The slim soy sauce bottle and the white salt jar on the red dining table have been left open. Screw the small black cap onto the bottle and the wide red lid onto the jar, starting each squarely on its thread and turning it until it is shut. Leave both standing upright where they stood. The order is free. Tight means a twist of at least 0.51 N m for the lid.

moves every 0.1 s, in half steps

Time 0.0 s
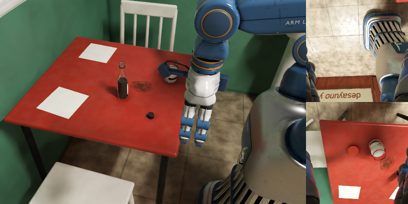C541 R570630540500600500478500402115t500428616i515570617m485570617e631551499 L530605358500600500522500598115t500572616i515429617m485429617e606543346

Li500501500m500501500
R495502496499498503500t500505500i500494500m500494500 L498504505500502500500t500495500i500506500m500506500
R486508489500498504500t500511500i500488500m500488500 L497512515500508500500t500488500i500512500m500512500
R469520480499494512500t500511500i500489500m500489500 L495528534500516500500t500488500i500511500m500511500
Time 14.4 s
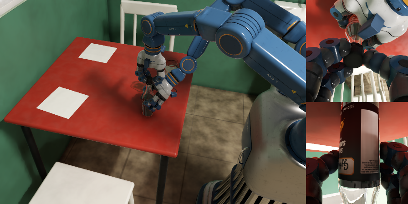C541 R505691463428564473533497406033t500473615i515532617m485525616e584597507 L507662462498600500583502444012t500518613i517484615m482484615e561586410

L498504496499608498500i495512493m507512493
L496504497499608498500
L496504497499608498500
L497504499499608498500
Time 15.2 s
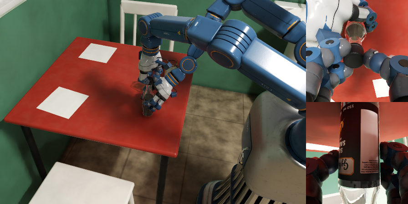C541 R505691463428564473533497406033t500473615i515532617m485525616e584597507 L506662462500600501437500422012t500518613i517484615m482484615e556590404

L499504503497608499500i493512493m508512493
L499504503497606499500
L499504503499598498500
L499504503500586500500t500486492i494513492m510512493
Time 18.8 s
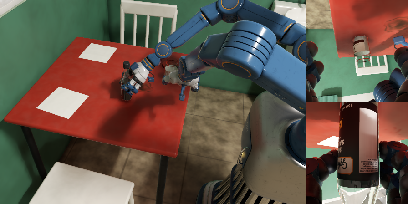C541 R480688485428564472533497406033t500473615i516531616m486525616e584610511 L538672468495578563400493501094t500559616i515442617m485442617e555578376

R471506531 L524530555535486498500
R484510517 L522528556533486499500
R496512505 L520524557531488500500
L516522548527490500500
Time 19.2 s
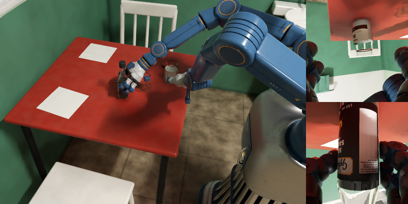C541 R477691488428563472533497406033t500473615i516531616m486525616e583616511 L543678480490560579401496490094t500559616i515442617m485442617e556581392

R502502499 L510518537522492500500
L508512525516494501500
L506506515510496502500
L504502507
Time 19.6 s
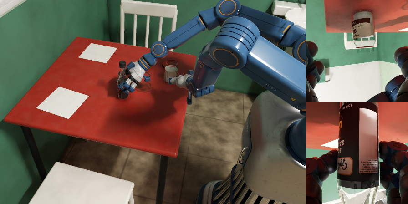C541 R477691488428563473533497406033t500473615i516531616m486525616e583616511 L544680485486552584401497486094t500559616i515442617m485442617e555586398

hold
hold
Rt500514494i496484493m502491496 L501502502
R502502499500498500500t500505498i499494498m501497499 L500502504
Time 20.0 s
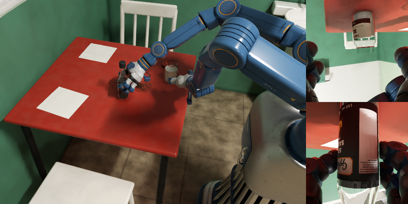C541 R477691488428563473533497406033t500472615i516531616m485525616e583616511 L544680486486552584401497486094t500559616i515442617m485442617e555587399

Rt500499500i500500501m500501500 L501504506502498499500
R500502500500498500500t500499500i500501500 L500506509
Rt500499500i500501500m501502500 L499508512503500501500
Rt500498500i500502500m501502500 L499510512503500501500
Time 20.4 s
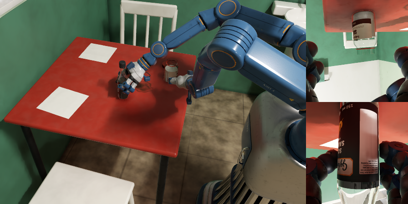C541 R477691488428563472534497406038t500470615i516533617m485527616e583617511 L544682488486550585401497485094t500559616i515442617m485442617e555589400

Rt500493500i500505500m501507500 L501510511502498499500
R503498501t500486500i499513500m500514501 L499508512504498498500
R511490503t500483500i499517500m499519501 L499508512
R522480507500502500500t500484500i499516500m499518501 L498508510503500501500
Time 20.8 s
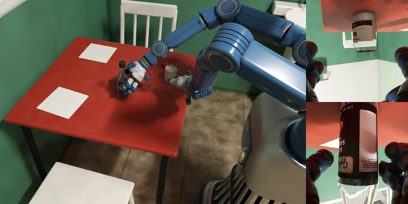C541 R479690489428563472534497406064t500456616i516545617m485540617e584616512 L544684491485549586401498484094t500559616i515442617m485442617e554592402

R541464515500504500500i500509500 L499508512503498501500
R558450524499504498500i500503500 L497508513503498501500
R564446541500510491500t500497500m500504500 L497506513503500501500
R565450556498520483500 L497506513504500500500
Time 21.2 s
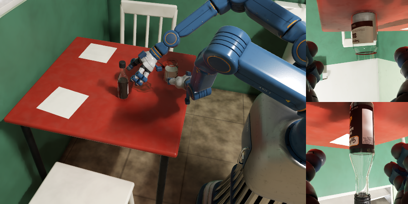C541 R492679496429567477527495404079t500449616i515551617m485549617e592601517 L543686494485547587401498484094t500559616i515442617m485442617e554595404

R557458567494528476500 L495506512
R549470578493532470500e511420469 L495504512502498499500
R540480585492536468500 L493502513503498501500
R531486590492536468500 L493504513503498501500
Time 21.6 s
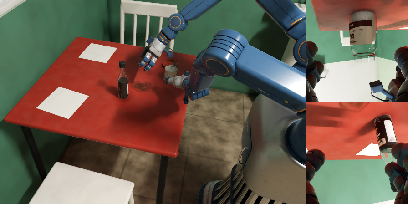C541 R502674514441580489500487401080t500448616i515551617m485550617e595584512 L542687496484545588402499482094t500559616i515442617m485442617e554598406

R525494593494536467500 L493504513
R524500594494536467500 L493500513502500499500e495516498
R527506592494536467500 L493500513504500500500
R533514586494536467500 L490500512504498500500
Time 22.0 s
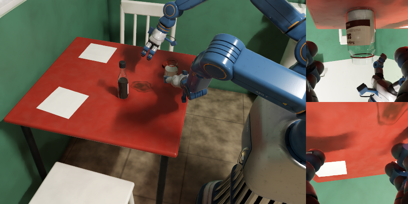C541 R508674534461592498469485406080t500448616i515551617m485550617e591584508 L540688499483543589402499482094t500559616i515442617m485442617e553601406

R545522578495536469500 L493500513
R557532567495536469500 L493500513503498501500
R566540549495536469500 L496500509
R569544534495534469500 L495500507
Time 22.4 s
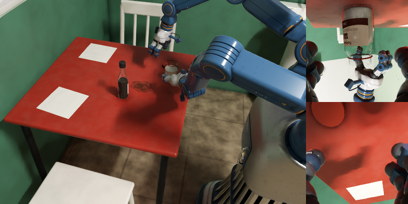C541 R519681547481598501445491417080t500448616i515551617m485550617e587592508 L539688501482541589402500481094t500559616i515442617m485442617e553603407

R562540524495530473500 L497500506502500499500
R550532519496524479500
R536522513497516486500 L500498500
R522512507500508491500
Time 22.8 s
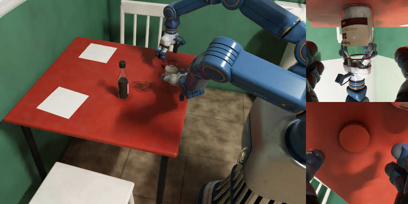C541 R531689551499600500429499430080t500448616i515551617m485550617e585597509 L538688502482541590402500481094t500559616i515442617m485442617e553604407

R510506502500504496500
hold
hold
R500498500
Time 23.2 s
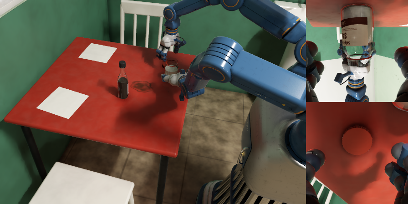C541 R532689552500600500428500431080t500448616i515551617m485550617e585598509 L538688502482541590402500481094t500559616i515442617m485442617e553604407

hold
hold
R498516501t500506500i500494500m500495500 L496508522t500496500i500505500m500505500
R499534503t500511500i500488500m500489500 L489516544
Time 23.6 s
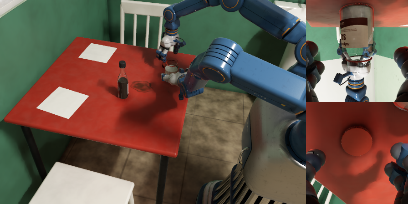C541 R532692552500600500428500430075t500451616i515549617m485548618e585599509 L537689506483541590402500481091t500557616i515444617m485444617e553605408

R500548504t500512500i500487500m500488500 L487522558t500496500i500505500m500506500
R499550503t500512500i500488500m500488500 L486524559t500496500i500505500m500506500
R500542500t500504500i500497500m500497500 L490522550t500496500i500505500m500506500
R500532500t500507499i500495499m500495499 L493516539t500496500i500505500m500506500
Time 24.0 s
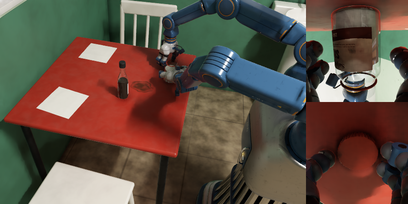C541 R531702552500600500428500430054t500462616i515538617m485538618e583607510 L535694518483541590402500481080t500553616i515450617m485451617e556616416

R500520500t500502500i500498500m500497500 L495510525t500496500i500505500m500505500
R500512500t500504500i500495500m500495500 L496506513t500496500i500505500m500505500
Rt500501500i500499500m500499500 Lt500496500i500505500m500505500
Rt500510497i499493499m500493498 L501498502t500496500i500505500m500505500
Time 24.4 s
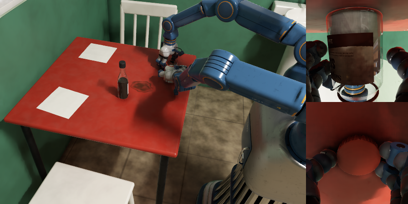C541 R531704552500600500428500430049t500464616i516536617m485535617e583610511 L534695521482541590402500481071t500549616i515455617m485456617e557620418

Rt500518493i499487496m500486496 Lt500495500i500505500m500505500
R502502499t500521491i499483495m500483495 Lt500495500i500505500m500505500
Rt500519492i499484495m500485495 Lt500495500i500505500m500505500
Ri499483495m501484495 Lt500495500i500505500m500499500
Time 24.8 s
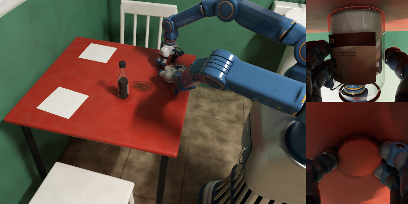C541 R531704552500600500428500430045t500467615i516535617m484534617e583610511 L534695521482541590402500481062t500544616i515460617m485460617e557619418

Rt500517493i499484495m502485495 Lt500500499i500501500m500500501
Rt500517494i499485496 Lt500491498i500506499m500507499
Rt500516494m502486496 Lt500483496i500514497m500515497
Lt500476492i500520494m500520494
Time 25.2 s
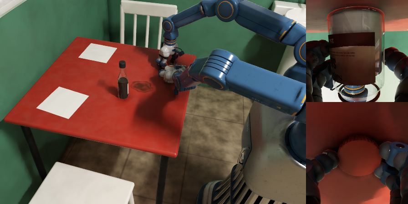C541 R531704552500600500428500430045t500467615i516535617m484534617e583610511 L534695521482541590402500481058t500542616i515461617m485461617e557619418

Ri499486496m502487496
Rt500515495 Lt500476492i500520494m500520494
hold
hold
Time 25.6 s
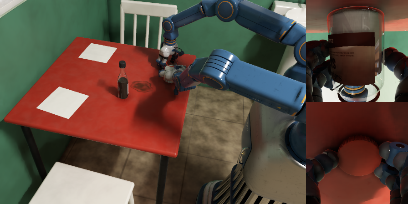C541 R531704552500600500428500430046t500466615i516535617m484534617e583610511 L534695521482541590402500481057t500541615i515461617m485461617e557619418

hold
R500488500
R501472502500498500500
R500446509500488500500i498487496m503488496
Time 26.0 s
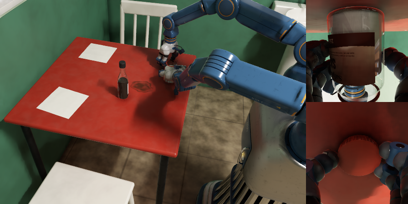C541 R531700553500600500430500429046t500466615i516535617m484534617e584608511 L534695521482541590402500481057t500541615i515461617m485461617e557619418

R500426513500476500500t500514495
R502424517500460500500
R503430514499446498500
R503432501499442498500
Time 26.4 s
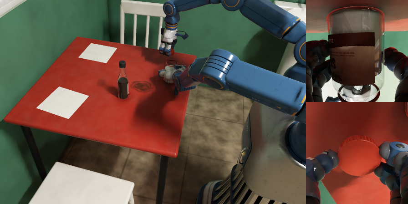C541 R532684556501600500457500410046t500466615i516535617m484534617e587600512 L534695521482541590402500481057t500541615i515461617m485461617e557619418

R503434485500442500500
R507440470500442500500
R508448458498442501500
R507456452498442501500
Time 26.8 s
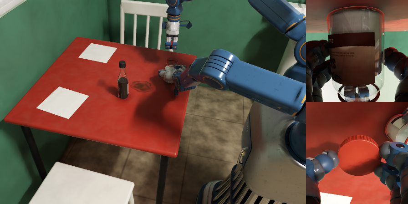C541 R533671548500600499501499400046t500466615i516535617m484534617e591587510 L534695521482541590402500481057t500541615i515461617m485461617e557619418

R508460446499442498500e516448478
R507466440499442498500
R506474438500442500500
R504488437500442500500
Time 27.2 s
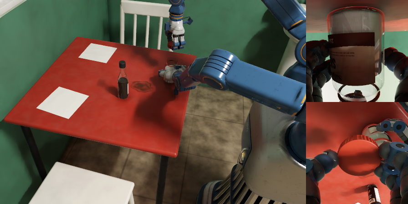C541 R534665535500600500546500411046t500466615i516535617m484534617e596576506 L534695521482541590402500481057t500541615i515461617m485461617e557619418

R498502436497446499500
R496524444497460499500
R494538458500474500500
R496534475500486500500i497487496m504488496
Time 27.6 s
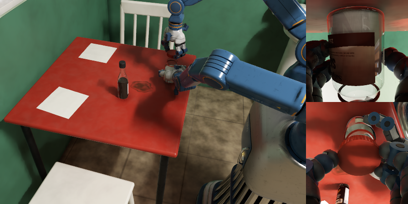C541 R533670524501600499568499427046t500466615i516535617m484534617e595574504 L534695521482541590402500481057t500541615i515461617m485461617e557619418

R499522489
R501512497
hold
hold
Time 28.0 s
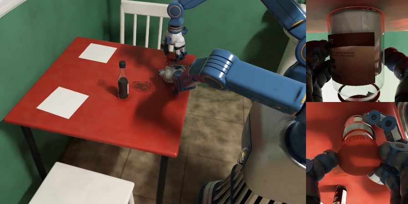C541 R533673523501600499569498428046t500466615i516535617m485534617e594576504 L534695521482541590402500481057t500541615i515461617m485461617e557619418

hold
hold
R499504498
R501510497
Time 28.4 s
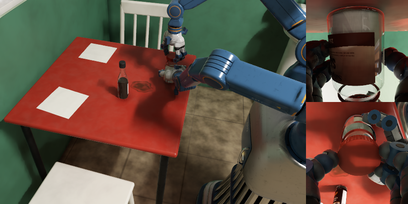C541 R533674523501600499569498427046t500466615i516535617m485534617e594576504 L534695521482541590402500481057t500541615i515461617m485461617e557619418

R501510497502500499500
R502508499
R500508500
R500508500
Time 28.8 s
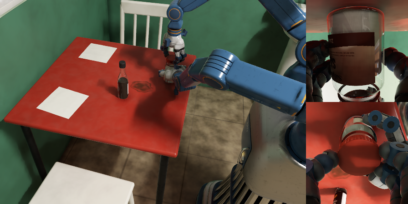C541 R533676523502600500569499427046t500466615i516535617m485534617e593577504 L534695521482541590402500481057t500541615i515461617m485461617e557619418

R500508500
R502508499
R502508499i496487496m504488496 Lt500477493i499521494
R500508500
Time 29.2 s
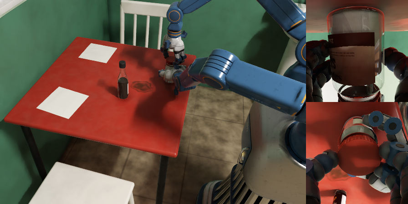C541 R533678523502600500569499427046t500466615i516535617m485534617e592578504 L534695521482541590402500481057t500541615i515461617m485461617e557619418

R500504500
hold
hold
R502502499500506500500t500517494i496485495m505486495
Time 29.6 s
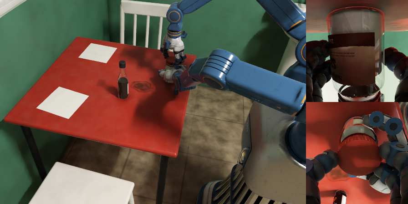C541 R533678523502600500568499427046t500466615i516535617m485534617e592578504 L534695521482541590402500481057t500541615i515461617m485462617e557619418

R502502499500516500500t500520492i496482494m505483494
R502502499500540500500t500521491i496481493m504482493
R503502501500566500500i495481493
R503502501498586501500
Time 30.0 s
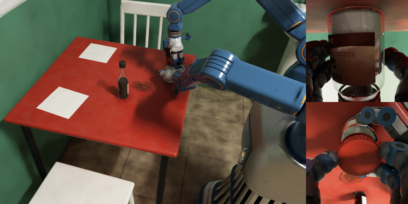C541 R533678523501600499537499407045t500467615i516535617m485534617e591578503 L534695521483541590402500481057t500541615i515461617m485462617e557619418

R503502501500602500500
R504502500500610500500
R504502498500610500500e485492472
R504502498500608500500
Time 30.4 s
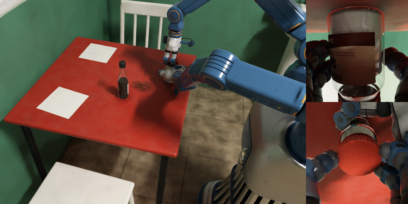C541 R533678523500600499456499410045t500467615i516535617m485534617e589576498 L534695521483541590402500481057t500541615i515461617m485462617e557619418

R504502498500608500500
R504502498500608500500
R503502496500608500500
R503502496498610501500
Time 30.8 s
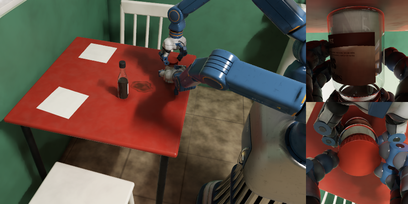C541 R534678523499600499404499472045t500467615i516535617m485534617e586575492 L534695521483541590402500481057t500541615i515461617m485462617e557619418

R503502496498610501500e480500465
R501502497500608500500
R500502496502608499500
R500502496500608500500
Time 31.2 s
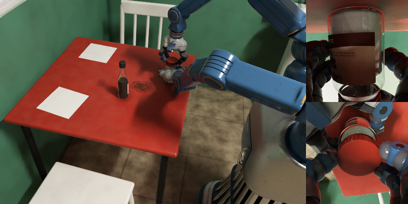C541 R534678522498600500415499552045t500467615i516535617m485534617e581575484 L534695521483541590402500481057t500541615i515461617m485462617e557619418

R500502496500608500500
R498502496500608500500
R498502496500608500500
R499502498500608500500
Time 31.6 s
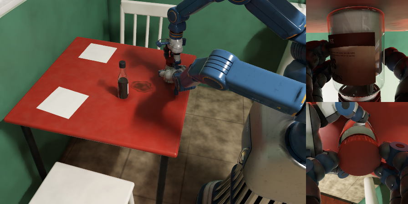C541 R534678522499600501482498598045t500467615i516535617m485534617e577577477 L534695521483541590402500481057t500541615i515461617m485462617e557619418

R497502499500608500500
R497502499500608500500e477524465
R497502499500606500500
R497502499500596500500
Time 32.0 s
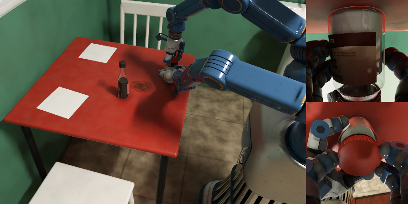C541 R533679522500600502559498581045t500467615i518534617m486535617e573582470 L534695521483541590402500481057t500542616i516462617m485462617e557619418

R498502501500586500500
R498502501500572500500i490482493
R499502503500556500500 Lt500474491i497518495m499517495
R499502503500544500500i486484493m497479493
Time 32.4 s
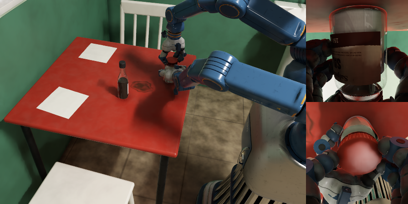C541 R533679522501600501589499545045t500467615i523533616m491536617e571585467 L534695521484541590401500483057t500544616i517464616m487464616e557620417

R499502503500534500500
R501502502500520500500i484484494m495479493
hold
hold
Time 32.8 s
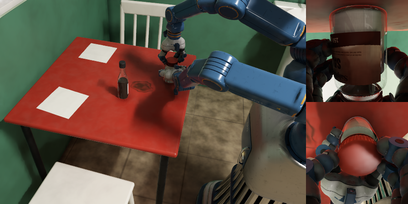C541 R533679522501600501593499536045t500467615i522531616m491537617e570586466 L534695521485541590401500483057t500544616i517464616m487464616e557620417

R503502501500504500500t500511496i493492497m498488497 Lt500486497i498509498m499508498
Rt500501500i500500499m500499500 L497500499500492500500t500501500i500501500m500501500
R502500499500504500500t500499500i500501500m500501500 L498500501500490500500i500499500m500499500
R500502500500502500500t500499500i499502500m500501500 Lt500501500i500499500m500499500
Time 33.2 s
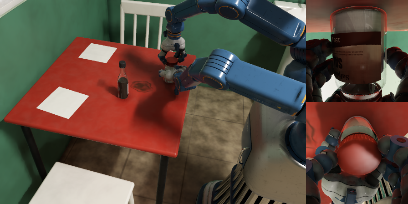C541 R533679522501600501593499536048t500465615i524532616m491538617e570586466 L534695521482541590402500480061t500546617i517462616m487462616e557619418

Rt500499500i498502500m500502500 Lt500501500i500498500m500499500
R502500499t500498500i498503500m500502500 L498500501t500502500i500498500m500498500
Rt500490500i496510501m497509500 Lt500509500i499489501m499488501
R501498502t500482500i495518501m495513500 Lt500513499i498480500m498480500
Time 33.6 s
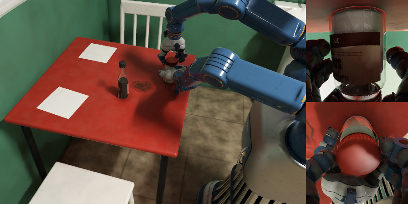C541 R533679522501600501593499536058t500459616i521538616m490543617e570586466 L534695521481541589402500479072t500550617i517457617m486456617e558619419

R500490500500502500500i494515501m495511500 L503496492t500512499i498482500m498481500
R500478500t500491500m496506500e503494492 L505492479500502500500t500507499i499489500m499489500
R504458503500502500500t500497500i497504500e506484490 L508482464m500496500
R506440508 L512476449500502500500
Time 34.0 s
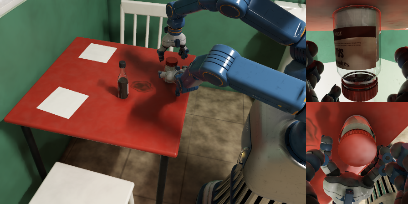C541 R533672523501600501594498534080t500448616i516550617m485550618e571584465 L535693515482541589402500480094t500559616i515443617m485442617e556615416

R515434521 L514472441
R525438530 L513472437e483452455
R525448532 L512474444
R522460525 L511478456
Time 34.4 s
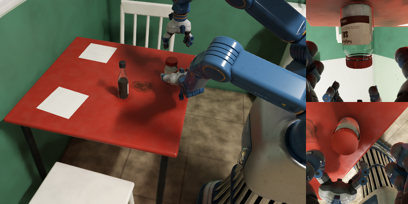C541 R538659529501600501594499534080t500448616i516550617m485550618e575577467 L538687502482541589402500480095t500559616i515442617m485442617e553604407

R518472518 L507486470
R513484511 L504492482
R505492504 L503496492
hold
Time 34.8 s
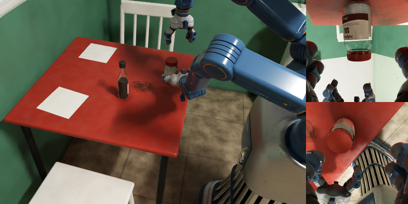C541 R540656531501600501594499534080t500448616i516550617m485550618e577574468 L538685498482541590402500480095t500559616i515442617m485442617e552600404

hold
hold
hold
hold
